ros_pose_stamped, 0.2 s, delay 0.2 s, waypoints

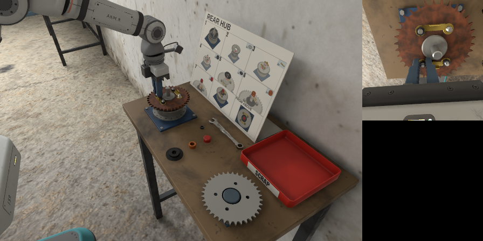R 674 150 96, -1 0 -100, 16 -99 0, 12. Base. Camera 498 -594 605, 25 72 -65, 93 -36 -4
pose: {position: {x: 0.6740, y: 0.1503, z: 0.0961}, orientation: {x: -0.997, y: -0.082, z: 0.003, w: 0.001}}
gripper: {position: 0.0118}
base: {forward: 0.0000, left: 0.0000, turn_left: 0.000}

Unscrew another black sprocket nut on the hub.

pose: {position: {x: 0.6715, y: 0.1534, z: 0.0958}, orientation: {x: -0.844, y: -0.536, z: 0.003, w: 0.000}}
gripper: {position: 0.0002}
